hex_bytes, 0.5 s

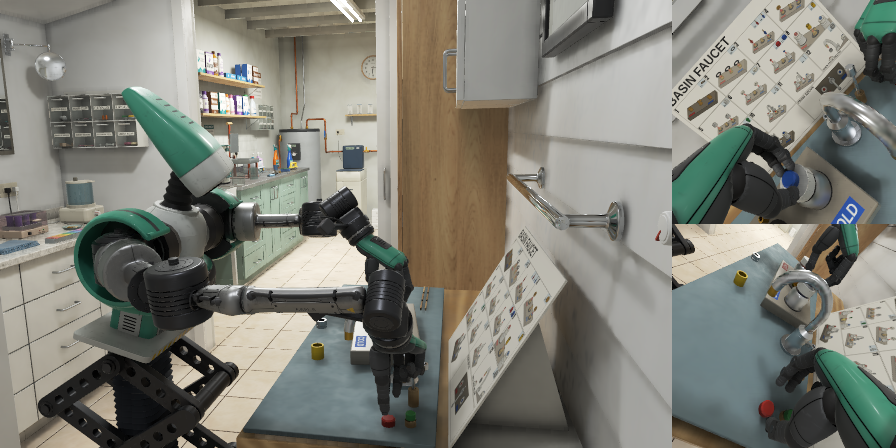R 72 415 802, 0 100 2, 27 -2 96, 39, tips 15 20 125, 24 74 126, 6 74 125, -10 40 66, -21 39 60. L 97 345 1061, 4 100 1, -90 3 43, 18, tips 14 -29 125, 24 -61 125, 6 -61 126, -10 -43 56, -22 -42 51. Base. Camera 470, 0 17 99, 100 2 0

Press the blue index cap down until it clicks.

80080080080080080097480080080080080080080080080080080080080080080080280A76079D8697FFBED80582C7F68017E38028007D180280181C82880980D828800800800
